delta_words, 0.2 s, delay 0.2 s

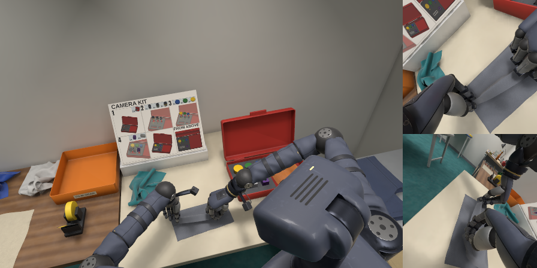R 5 942 592, -3 100 0, -99 -3 -14, 0, tips 16 47 121, 21 60 125, 4 61 125, -13 55 122, -27 56 109. L -164 938 587, 5 94 -33, 13 -34 -93, 0, tips 15 -37 125, 21 -51 126, 3 -49 127, -13 -47 122, -28 -49 109. Base. Camera 977, -4 64 76, 100 7 0

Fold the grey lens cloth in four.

R right 3 down 2 ccw 1t504523487i499481492m500491495r500501500l500500500 L right 9 down 4 near 14 tipaway 2 ccw 3t505461480i498522490m503512493r500499500l501500500 B500500500
